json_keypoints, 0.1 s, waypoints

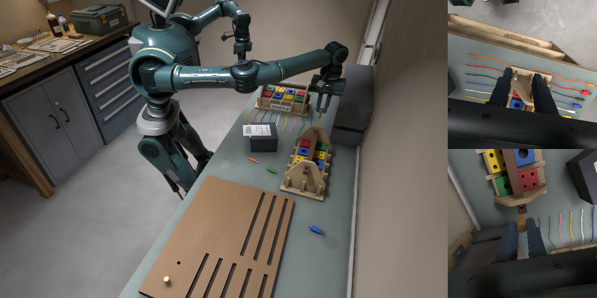R 641 -173 1052, -1 0 -100, -95 30 1, 14. L 330 201 1057, 1 0 -100, 27 96 0, 30. Base. Camera 374 -1063 1599, -9 76 -65, 100 9 -3
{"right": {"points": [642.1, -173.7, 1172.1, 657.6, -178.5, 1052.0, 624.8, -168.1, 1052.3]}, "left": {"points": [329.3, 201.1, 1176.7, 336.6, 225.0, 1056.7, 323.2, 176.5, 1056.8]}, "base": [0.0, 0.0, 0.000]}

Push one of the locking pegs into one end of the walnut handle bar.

{"right": {"points": [642.2, -175.0, 1158.6, 650.9, -177.8, 1038.5, 631.5, -171.6, 1038.7]}, "left": {"points": [329.8, 200.9, 1176.8, 337.5, 224.4, 1056.7, 324.1, 175.9, 1056.9]}, "base": [0.1, 0.4, 0.000]}
